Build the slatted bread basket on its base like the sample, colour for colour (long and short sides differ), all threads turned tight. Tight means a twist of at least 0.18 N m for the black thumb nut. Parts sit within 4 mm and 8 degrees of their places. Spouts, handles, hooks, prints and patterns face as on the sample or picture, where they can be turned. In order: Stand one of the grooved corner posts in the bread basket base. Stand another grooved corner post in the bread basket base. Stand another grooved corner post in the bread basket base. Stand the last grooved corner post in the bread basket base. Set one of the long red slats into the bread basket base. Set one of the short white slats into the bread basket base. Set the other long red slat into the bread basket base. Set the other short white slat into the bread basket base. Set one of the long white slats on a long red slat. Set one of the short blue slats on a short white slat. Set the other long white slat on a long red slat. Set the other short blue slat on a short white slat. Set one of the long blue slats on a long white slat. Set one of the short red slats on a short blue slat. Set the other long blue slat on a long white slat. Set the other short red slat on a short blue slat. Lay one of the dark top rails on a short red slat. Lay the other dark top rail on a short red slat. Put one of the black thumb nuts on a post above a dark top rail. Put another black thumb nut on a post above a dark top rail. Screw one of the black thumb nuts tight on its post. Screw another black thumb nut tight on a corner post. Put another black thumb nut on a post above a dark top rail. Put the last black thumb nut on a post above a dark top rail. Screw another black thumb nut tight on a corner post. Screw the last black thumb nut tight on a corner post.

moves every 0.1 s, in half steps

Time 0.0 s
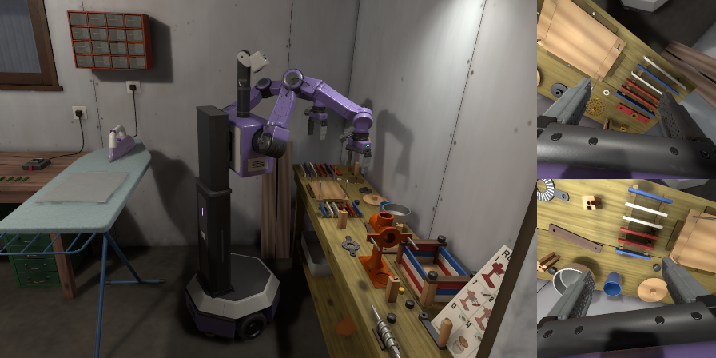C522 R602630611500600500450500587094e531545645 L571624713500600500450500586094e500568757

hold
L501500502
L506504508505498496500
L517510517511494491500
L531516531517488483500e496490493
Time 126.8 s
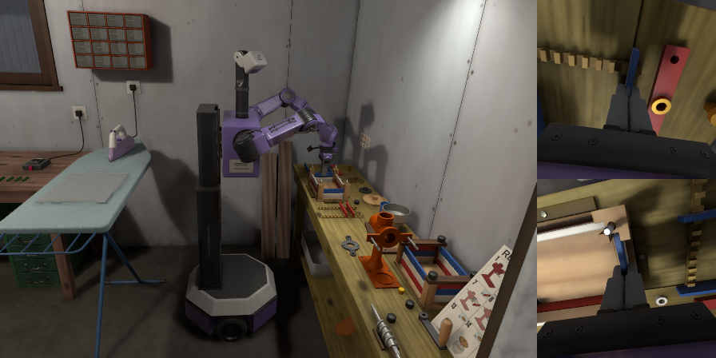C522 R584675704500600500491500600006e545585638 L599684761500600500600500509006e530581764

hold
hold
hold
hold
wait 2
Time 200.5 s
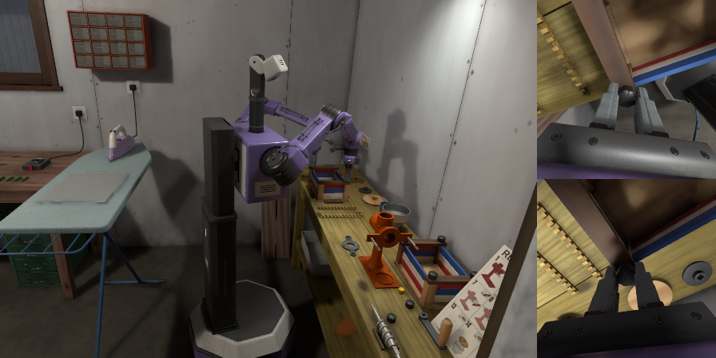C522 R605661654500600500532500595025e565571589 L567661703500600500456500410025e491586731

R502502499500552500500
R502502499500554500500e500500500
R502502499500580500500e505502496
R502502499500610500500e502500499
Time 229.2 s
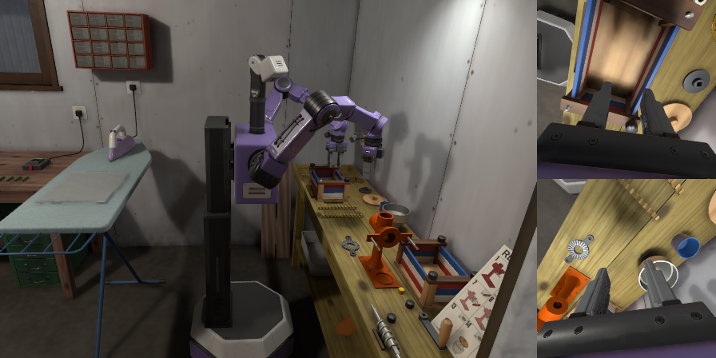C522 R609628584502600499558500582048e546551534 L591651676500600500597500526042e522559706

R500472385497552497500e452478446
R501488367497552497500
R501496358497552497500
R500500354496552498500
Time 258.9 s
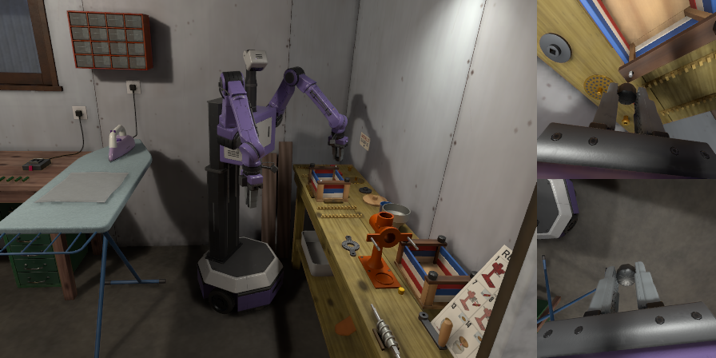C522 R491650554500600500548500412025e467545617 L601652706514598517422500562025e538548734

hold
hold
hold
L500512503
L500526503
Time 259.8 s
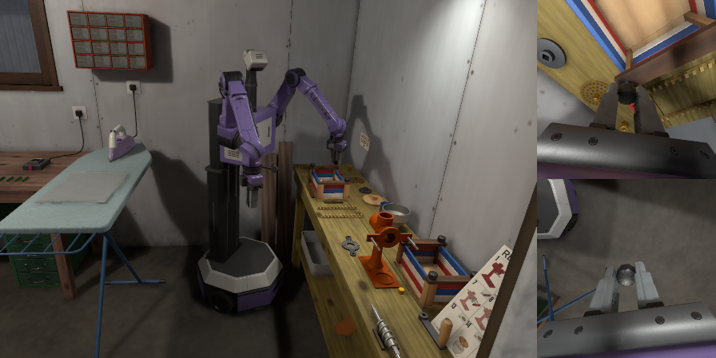C522 R491650554500600500548500412025e467545617 L600657706513598517422500562025e539550733

hold
hold
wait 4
L500500503
hold
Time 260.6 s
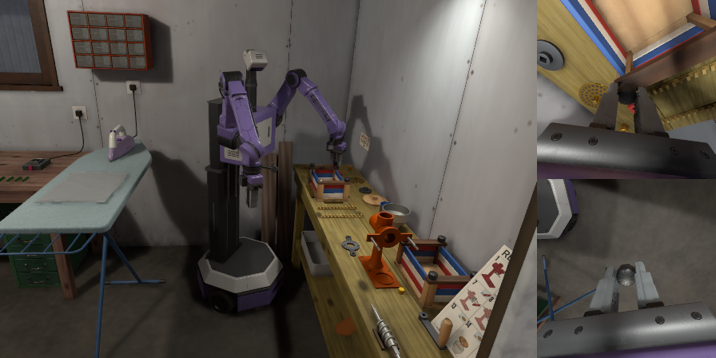C522 R491650554500600500548500412025e467545617 L600659706513598517422500562025e540551732

hold
hold
R515500511500494500500e515498508 L500502500
R533500524500486500500e533496517 L500504500500500500510
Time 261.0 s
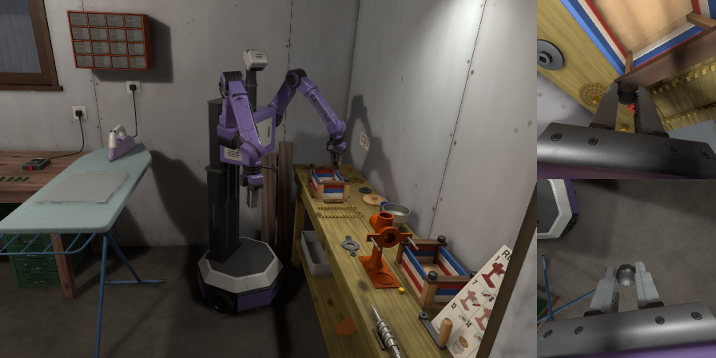C522 R492650555500600500549500413025e467545618 L600659706513598517422500562025e540550732

R562500542500472500500e558492535 L501504502500500500509
R584500560500462500500e577494548 L501504502498500501500
R600502573500456500500e584496560 L501504502494500505500
R608502582500452500500e570498559 L500504500488500507500
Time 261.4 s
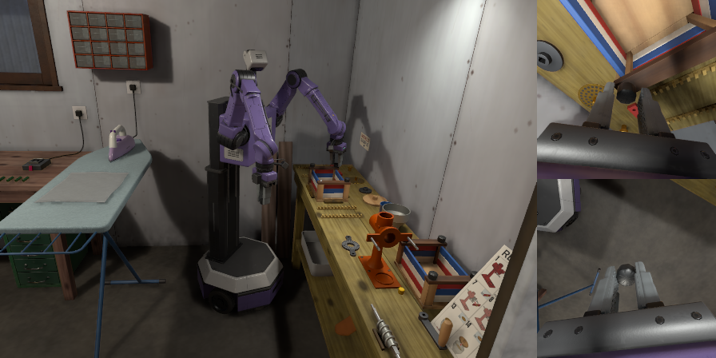C522 R505650563499600500566500424025e478544624 L600660706512598516422500562034e541551732

R607504588502450499500e548498551 L500504500480500514500
R607502590502448499500e530496542 L499504498476500518500
R602502594502448499500 L499502498476500518500
R601502596502448499500 L499502498479492515500
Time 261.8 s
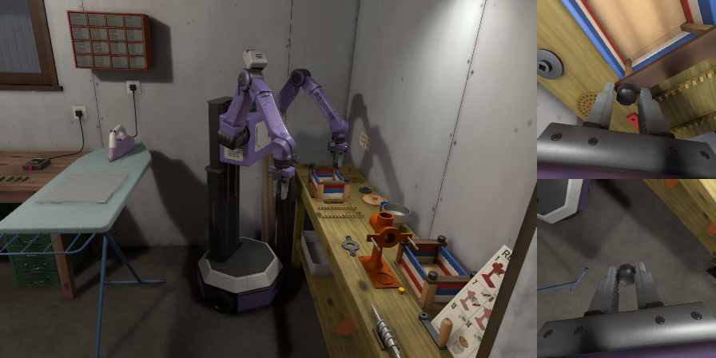C522 R521651577499600500584500446025e485544632 L600660706504600504422500562034e546550740

R598502598502448499500 L499502498486456509500
R595502601502448499500 L499502498492414506500
R592502603502448499500 L499500498497380503500e474500457
R589502606502448499500 L500498500500372500481
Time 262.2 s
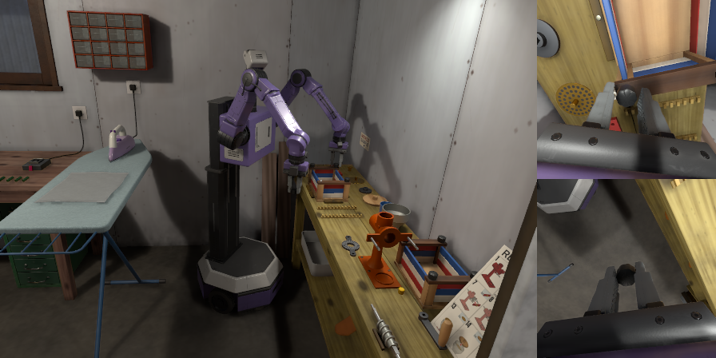C522 R536651593499600500596500472025e488544638 L600661706500600500403500522034e547551740

R585502608502448499500 L500498500500402500500
R584500613502448499500
R581500615502448499500
R579502616502448499500
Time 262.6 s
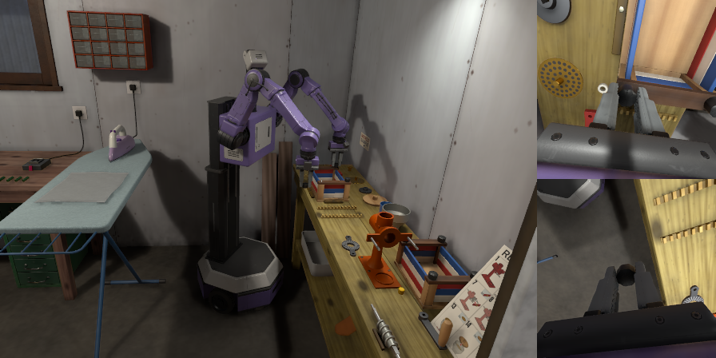C522 R549651611500600500600500500025e492545643 L600661706500600500400500491025e544551735

R576502619500448500500
R572504620500450500500
R570502624502450499500e524512519
R566502625502450499500e524514506 L503500500500494500500
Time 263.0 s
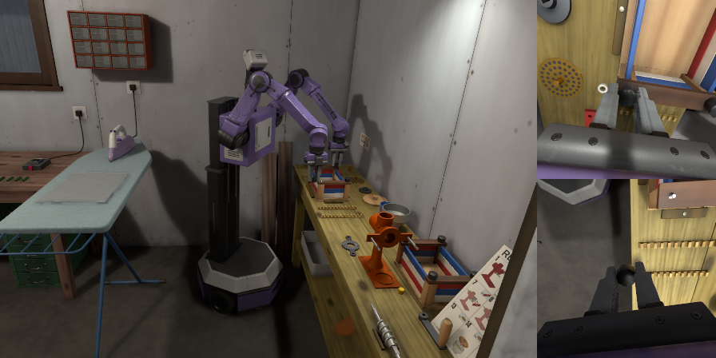C522 R561652630499600500596501527025e496547648 L600661706500600500400500491025e544551735

R563502622502450499500e526516494
R559502615502452499500e530518493
R551502595502460499500e529518497
R540500573502470499500e524516504
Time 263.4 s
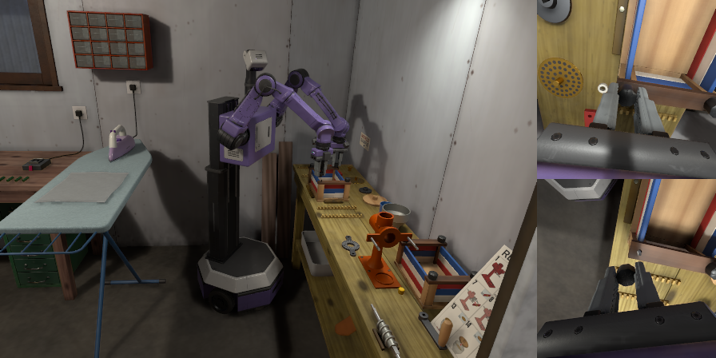C522 R570652647500600500586500550025e501549648 L600661706500600500400500491025e544551735

R524500545e515510506
Re507506502
hold
hold
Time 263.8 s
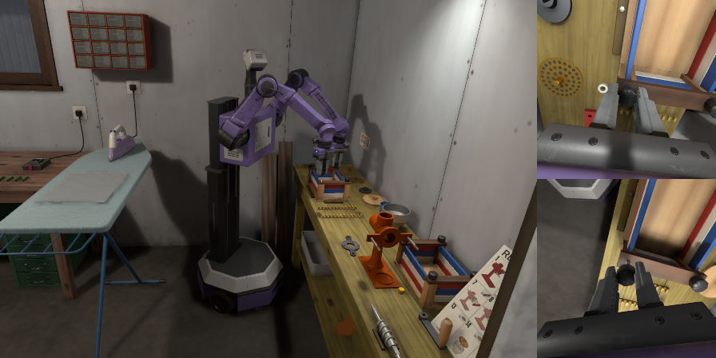C522 R572652651500600500584500555025e503551649 L600661706500600500400500491025e543551735

hold
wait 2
R503514497e509506489
R505526496e516510479
R505536496e519514479
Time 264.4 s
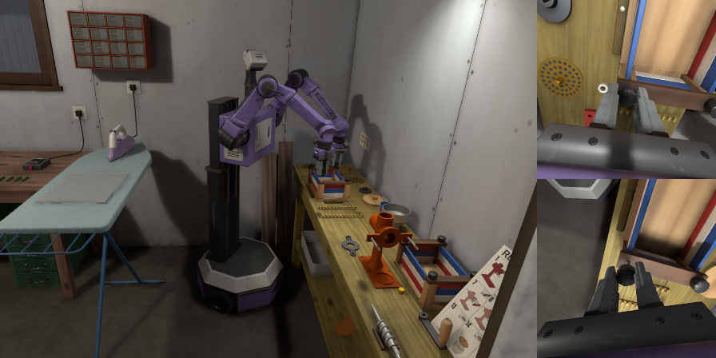C522 R572654651500600500584500555025e503551647 L600661706500600500400500491025e543551735

R503534497e518514487
R501530502e515512496
R501524502
R500518500
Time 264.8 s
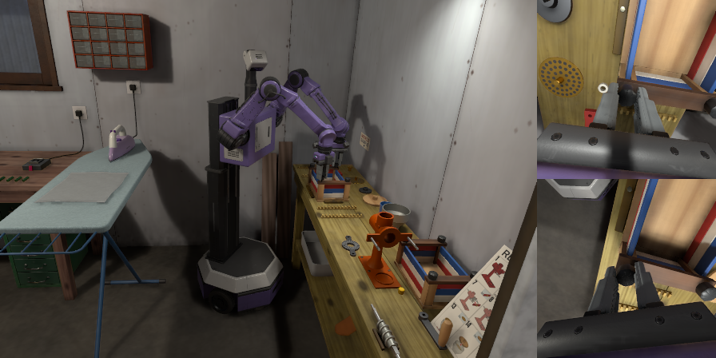C522 R573659651500600500584500555025e506553646 L600661706500600500400500491025e543551735

hold
hold
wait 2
R500502500
R500506500498506501500 L502502499498504501500
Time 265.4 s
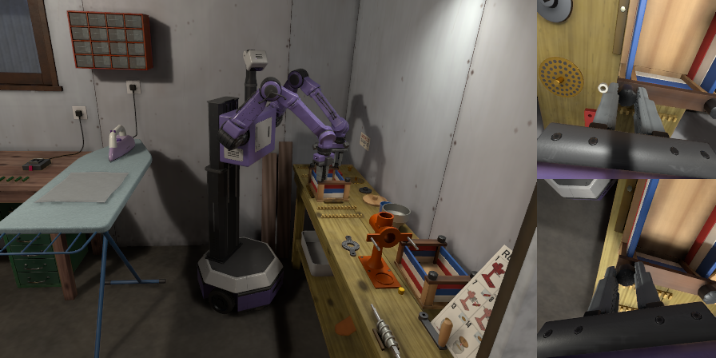C522 R573660651500600500584500555025e507554646 L600661706500600500400500490025e543551735

R500506500498544501500e505502512 L502502499498542501500
R500506500500586500500e502502512 L502502499498588501500
R500502500500622500500e502500509 L500502500500628500500
R500502500500638500500e502502506 L500502500500644500500
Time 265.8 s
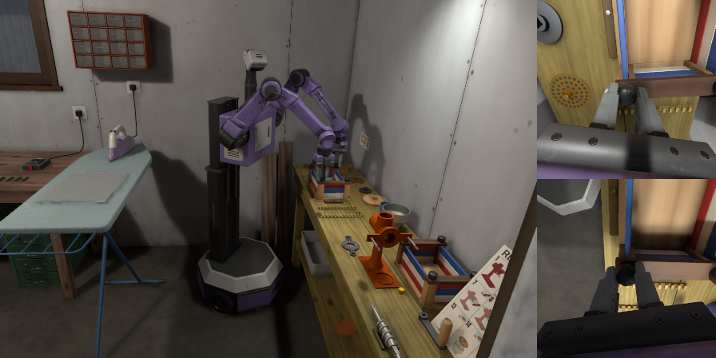C522 R573661651500600500597500523025e507554647 L600661706501600500403501525025e546550739

R500502500500646500500e503502503 L500502500500650500500
R500502500500646500500e502502514 L500502500501650502500
R500502500500648500500 L500502500501652502500
R500502500500640500500e501502533 L500502500501652502500e549524574
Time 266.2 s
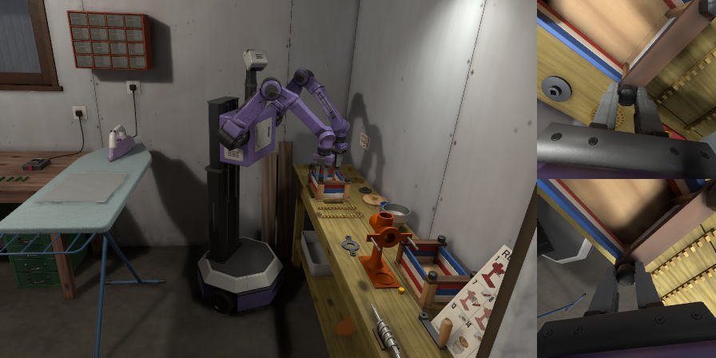C522 R573661651500600500585500447025e507554649 L600661706501600500452501587025e553552750

R500502500500602500500 L500502500500652500500
R500502500500558500500 L500502500500652500500
R500502500500524500500 L500502500500652500500
L498502501502652499500e544542565
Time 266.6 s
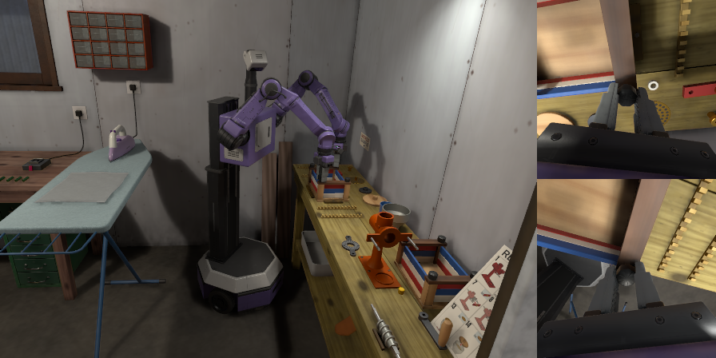C522 R573661651500600500553500415025e507554653 L600661706500600499532501595025e560556761

L498502501502652499500
L500502503502652499500
L501502502502652499500
L501502502502652499500e535552549
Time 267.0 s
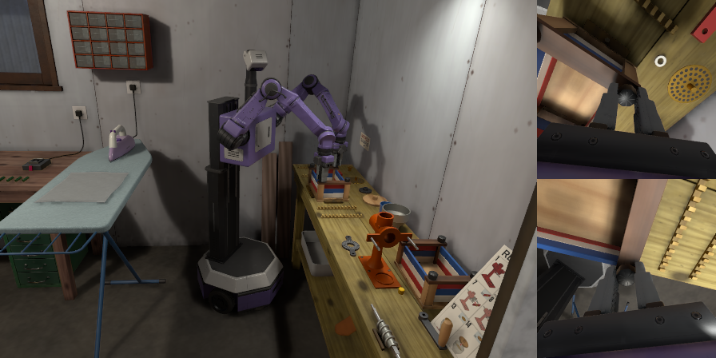C522 R573661651500600500552500415025e507554653 L600661706499600499591501541025e566563770

L501502502500652497500
L501502502500652497500
L501502502499652498500e528556539
L503502500499652498500
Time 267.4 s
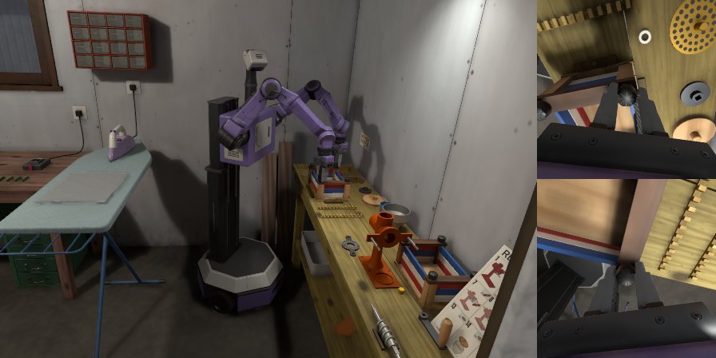C522 R573661651500600500552500415025e507554653 L600661706499600500592501460025e571571777

L503502500499652498500
L503502500499652498500e519550529
L503502500499652498500
L503502500499652498500
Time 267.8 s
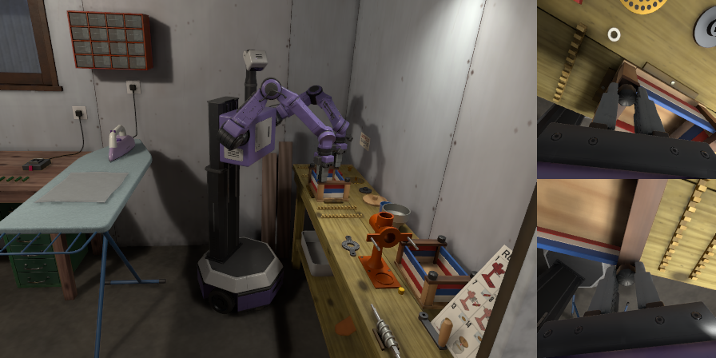C522 R573661651500600500552500415025e507554653 L600661706499600501533501406025e574579781

L503500500497652500500e513548525
L503500500497652500500
L503500500497652500500
L503500500497652500500e510544518
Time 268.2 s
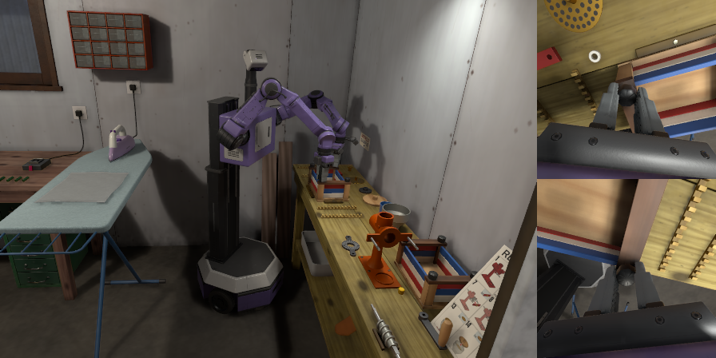C522 R573661651500600500552500415025e507554653 L600661706500600501453501412025e576586783

L502500499497652500500
L502500499497644500500
L502500499498606501500
hold
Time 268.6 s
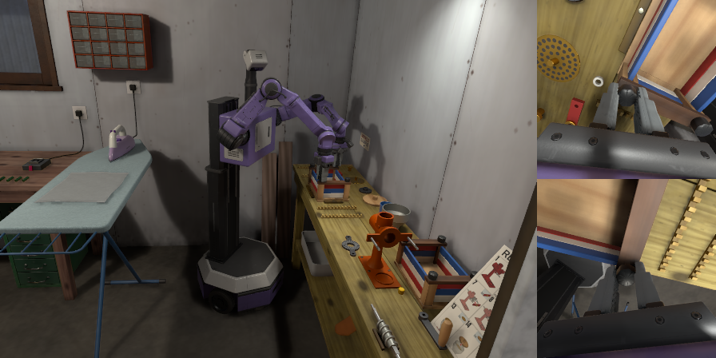C522 R573661651500600500552500415025e507554653 L600661706501600501405501470025e578591785

L500500500498524501500
hold
hold
hold
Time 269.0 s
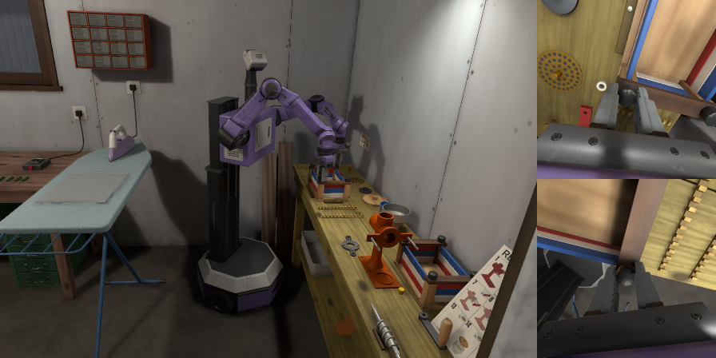C522 R573661651500600500552500415025e507554653 L600661706501600500402501481025e578592785

R500500500
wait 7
R500500500500494500510 L500500500498494501510
R499502498500482500508 L500500500498482501508
R499502498500446500500 L500500500498446501500
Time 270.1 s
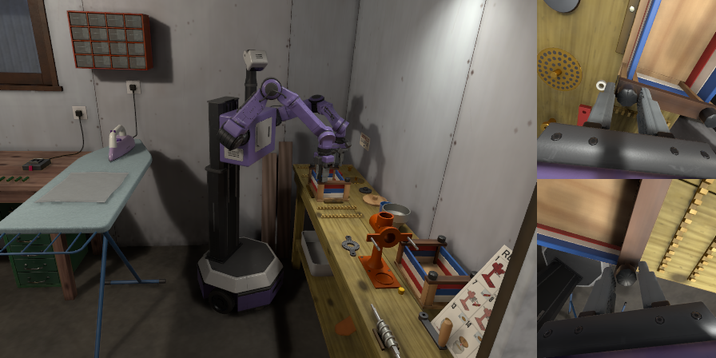C522 R573661651500600500557500418033e507554652 L600661706501600500403501476033e578592786

R499502498500406500500 L499500498498406501500
R500500500501376502500 L499500498498376501500e494470492
R500500500501362502500 L499500498498362501500
R502498499500358500500e503512422 L499500498500358500500
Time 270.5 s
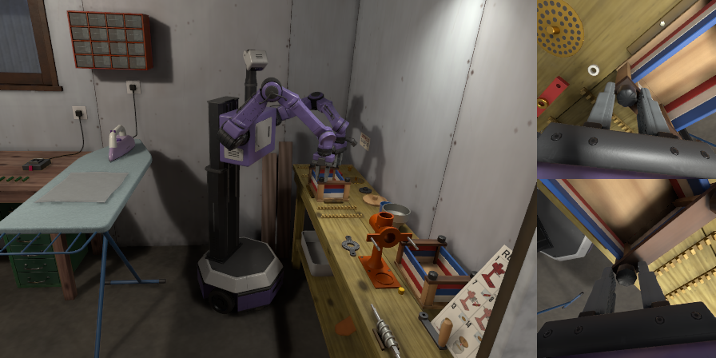C522 R573661651500600500591500459033e507554645 L600661706500600500429500429033e577588785

R500500500500358500500 L500500500501356502500
R500500500500358500500 L500498500501356502500e489462483
R500500500500358500500 L500498500500356500500
R500500500500356500500 L500500500500356500500
